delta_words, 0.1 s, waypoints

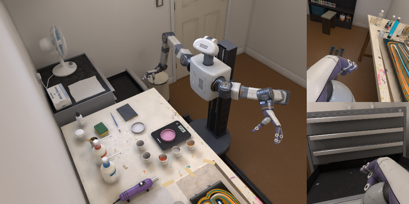R -175 1477 1882, -30 57 -76, -90 -43 3, 72, tips 15 -12 123, 15 105 124, 6 44 74, -10 40 66, -21 39 60. L 488 1057 825, -53 66 -52, -74 -7 67, 96, tips 15 12 123, 21 -106 124, 4 -106 125, -13 -107 122, -28 -104 102. Base. Camera 1614, -6 68 73, 100 8 0

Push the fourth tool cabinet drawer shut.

R right 36 down 56 away 50 tipaway 7 cw 7 tipleft 4 close 1t500501501i500501500m500500498r500500500l500500500 L right 0 tipaway 0 B500500500
